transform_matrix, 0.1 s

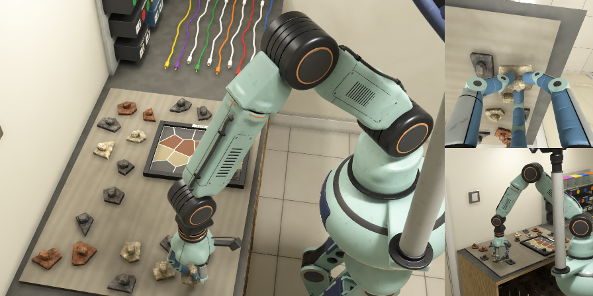R 379 279 79, 1 0 -100, 40 92 1, 17, tips 0 -15 146, 13 7 146, -17 9 146. Base. Camera 222 876 1145, 11 -67 -73, -99 -17 1
matrix: -0.915 0.403 0.010 0.379 0.403 0.915 0.004 0.279 -0.007 0.008 -1.000 0.079; gripper: 0.017; thumb: 0.000 -0.015 0.146; index: 0.013 0.007 0.146; middle: -0.017 0.009 0.146
base: 0.000 0.000 0.000

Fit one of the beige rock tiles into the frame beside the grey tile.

matrix: -0.869 0.495 0.000 0.377 0.495 0.869 0.001 0.253 0.000 0.001 -1.000 0.091; gripper: 0.003; thumb: 0.000 -0.005 0.140; index: -0.003 -0.002 0.136; middle: -0.001 0.001 0.138
